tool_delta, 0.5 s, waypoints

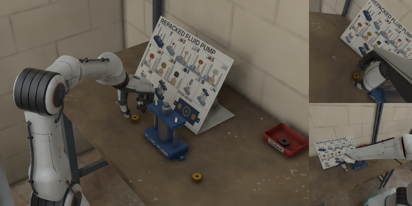R -73 1056 1352, 0 100 0, 71 0 71, 42, tips 21 34 177, 34 98 178, 9 99 178, -14 57 94, -30 55 84. Base. Camera 1104, 0 60 80, 100 0 0

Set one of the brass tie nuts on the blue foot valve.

R499501526t500500500m500499500r500500500l500501499 B500500500
